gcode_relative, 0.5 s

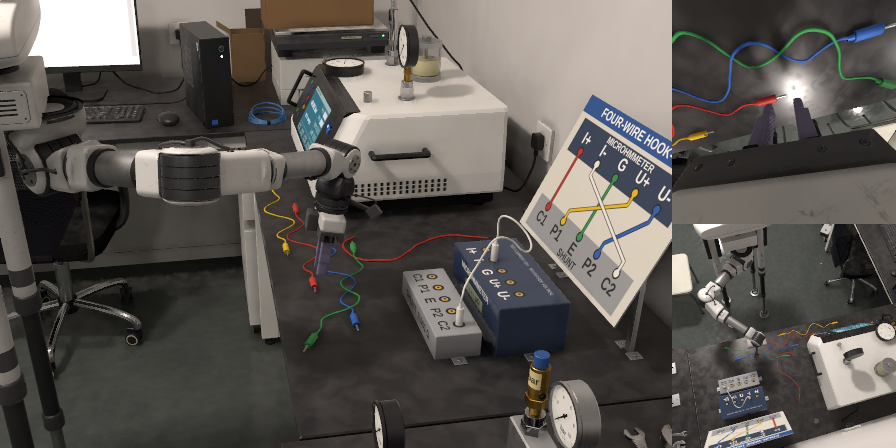R 720 -78 62, -19 -4 -98, -11 -99 6, 27. Camera 418 -1430 804, 22 88 -42, 97 -24 -1

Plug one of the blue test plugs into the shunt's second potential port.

G91 G1 X27.2 Y92.1 Z6.1 A10.1 B4.0 C-42.1 S27.2
